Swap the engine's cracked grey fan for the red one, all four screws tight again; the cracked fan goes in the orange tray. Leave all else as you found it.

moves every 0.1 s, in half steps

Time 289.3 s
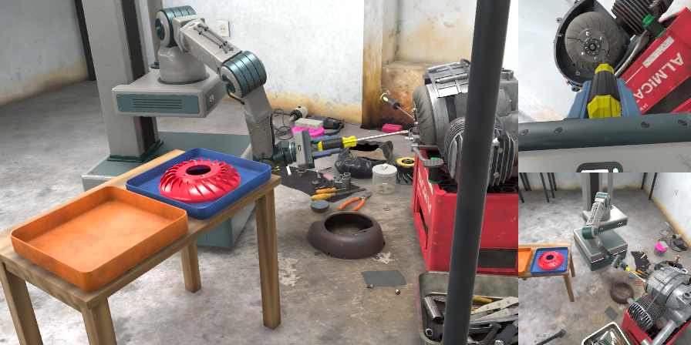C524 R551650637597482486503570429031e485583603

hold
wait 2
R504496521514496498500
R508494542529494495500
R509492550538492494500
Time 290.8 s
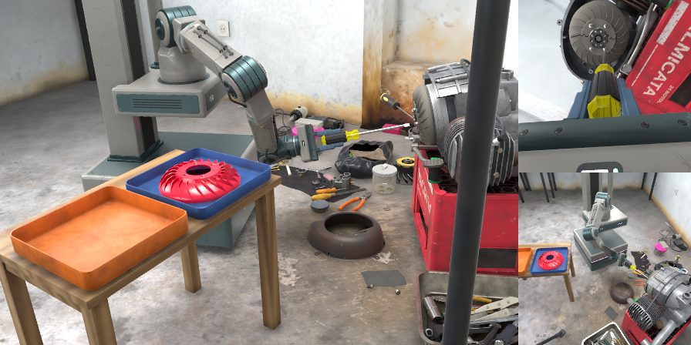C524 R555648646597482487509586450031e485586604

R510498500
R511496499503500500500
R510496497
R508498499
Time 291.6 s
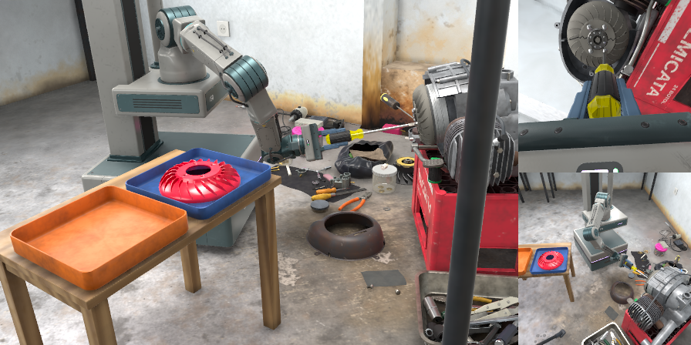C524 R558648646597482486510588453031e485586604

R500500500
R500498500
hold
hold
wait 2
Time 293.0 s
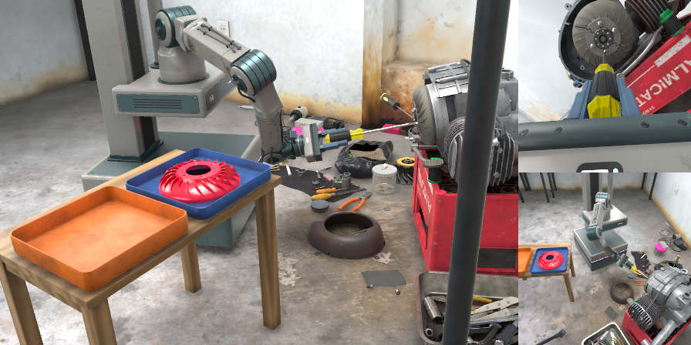C524 R558647645597481486502564423031e491584608

hold
R504504501
R504504501
hold
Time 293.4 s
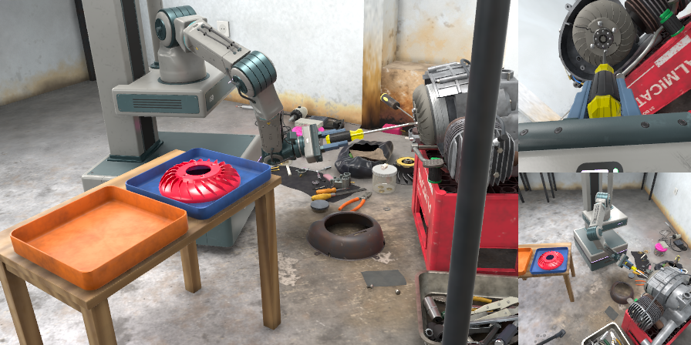C524 R558648645597480486502563423031e491585608

R504504501
R504504501
R506500499
R508496499
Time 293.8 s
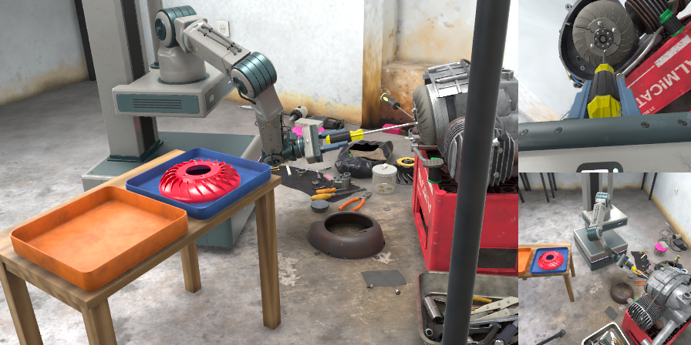C524 R558648646597479486502563423031e491585608

R510494497
R510496497
R510498497500500503500
hold
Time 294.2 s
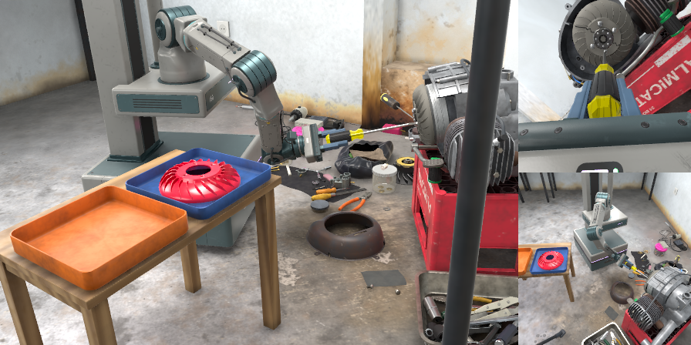C524 R558648645597480486502563423031e491584608

hold
R506498499
R503496500
R503498500
R504502501
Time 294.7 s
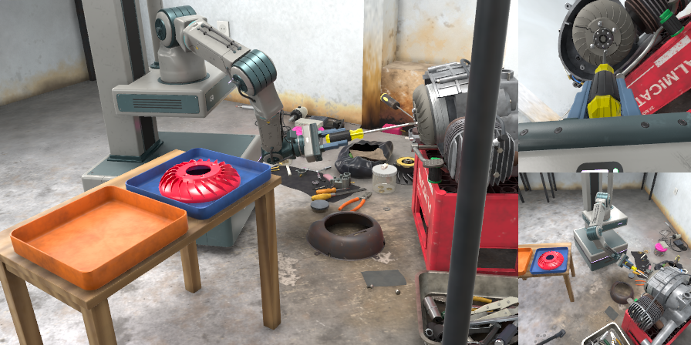C524 R558647645597481486501563423031e491584608

hold
R504504501
R504504501
R504506501
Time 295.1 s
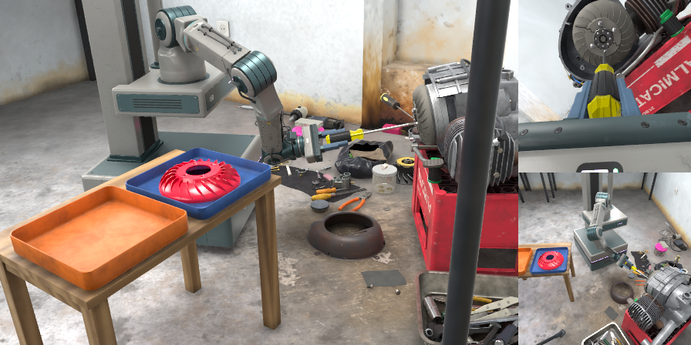C524 R558648645597480486502563422031e491585608

R505506504
hold
R506496499
R508490496
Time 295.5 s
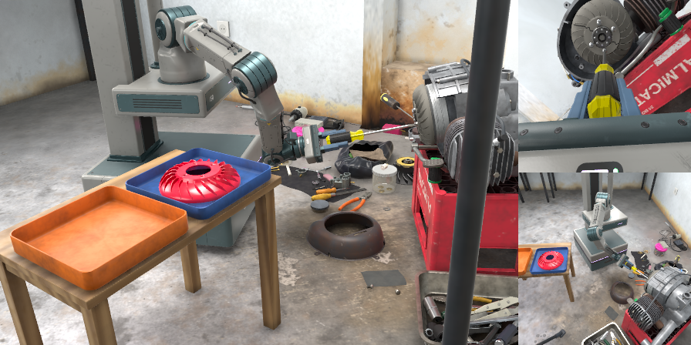C524 R558649646597481486501563423031e491585608

hold
hold
hold
R506494499
R503494500
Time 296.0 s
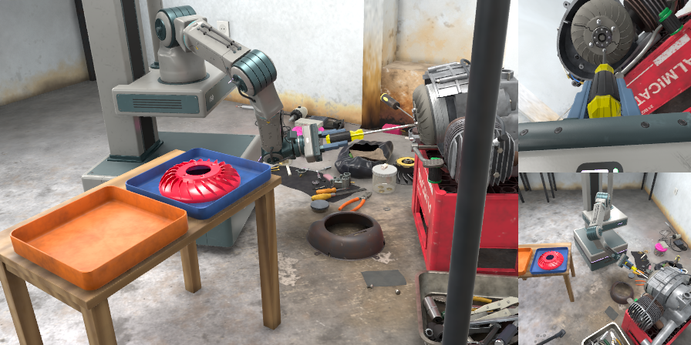C524 R558648646597482486501563423031e491583608

R501494498
R501494498
R501494498
R501494498
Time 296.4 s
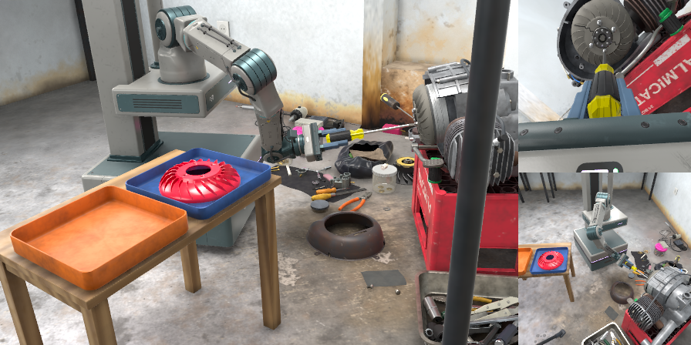C524 R558647645597482486500564423031e491583607

R498494499
R498492499
hold
R500494500
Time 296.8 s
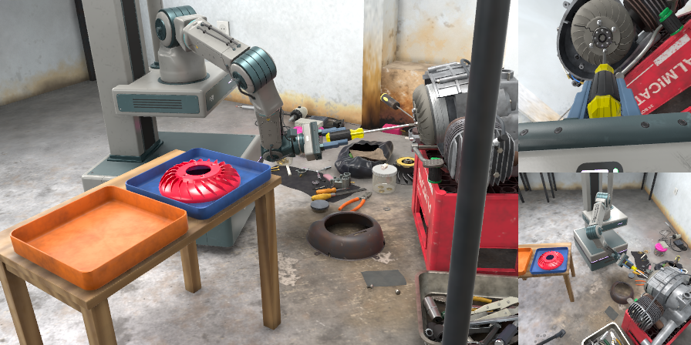C524 R558647645598484486500564423031e491581607

R504498501
R507502501
R507504501
hold
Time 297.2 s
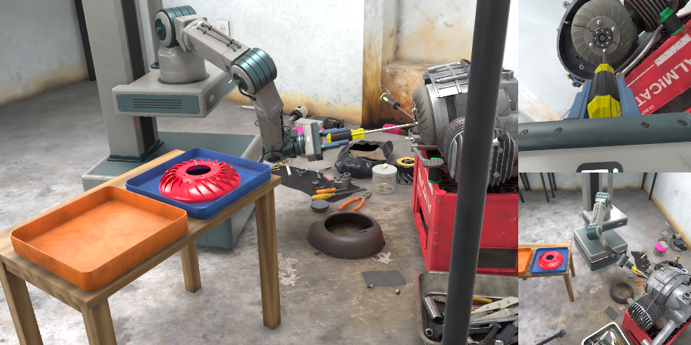C524 R559647645597482486501564423031e491583608

R503498500
hold
hold
R502500497455508506500
R502502494410518511500e520492513
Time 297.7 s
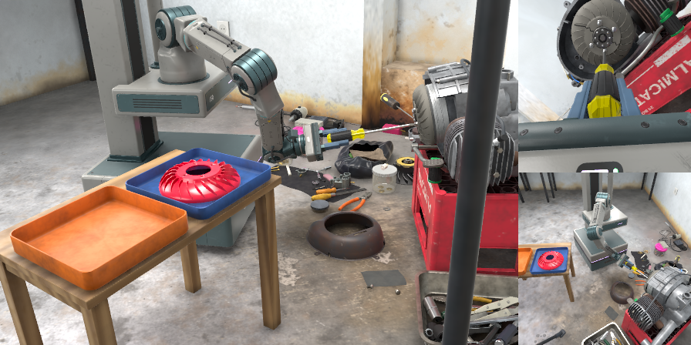C524 R559647645597482486499557418031e493582608

R502502494385522514500e508498506
R502500494382522515500e492502494
R501498496381524516500e494500495
R501496496381524516500e502500501
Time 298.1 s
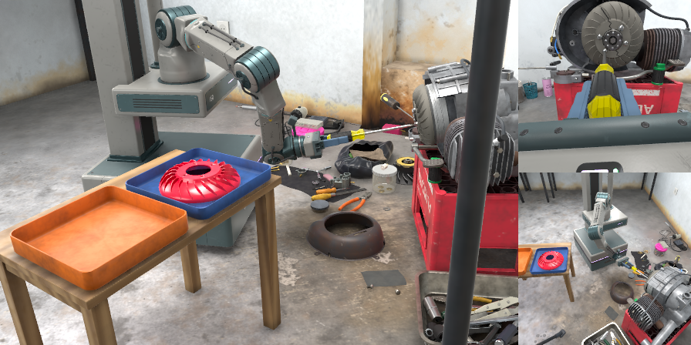C524 R559648645597482487483479404031e493582609

R501496496381524516500e500500500
R501496496388524514500e495502496
R502496497425516508500
hold
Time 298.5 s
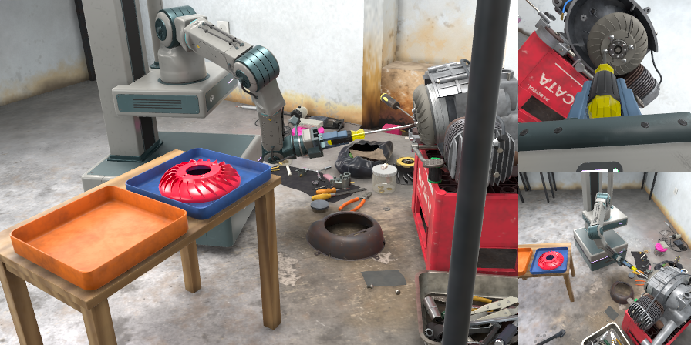C524 R559647644598482487478420444031e493581609

hold
hold
R494498501e488510493
R486500505505500496500e468524483
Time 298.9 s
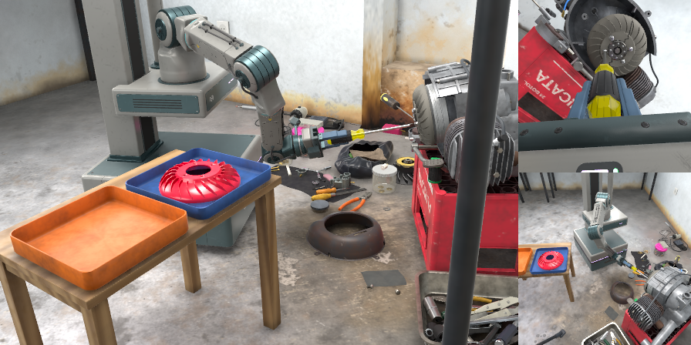C524 R558647644597482486477419446031e493581608

R486502505542494492500e446536471
R493502502583484488500e438540469
R499500502606480484500
R500500503609478483500e459524484
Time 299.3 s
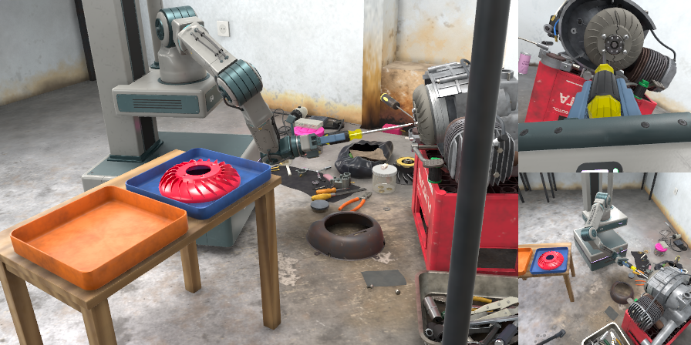C524 R557648645597481485478454414031e482588603

R500500503609478483500
R500500500611478485500
R499500502611478485500
R500498503609478483500
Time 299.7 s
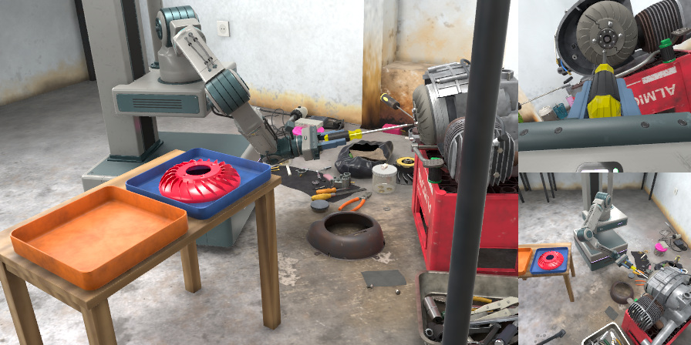C524 R557648645597482485493538408031e473594600

R500498503609478483500
R500498500609478483500
R499498502611478485500e466518494
R499496502612478483500e492502497
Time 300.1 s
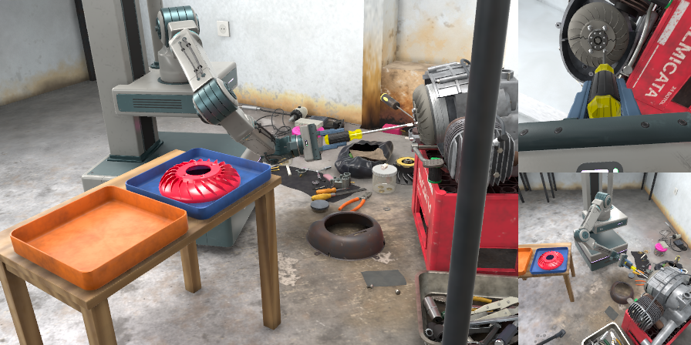C524 R557648646597482486511591461031e465599599

R499496502612478483500e496502499
R500498500603480484500e506494499
R500498500566486490500
R500498500526494495500e510492500
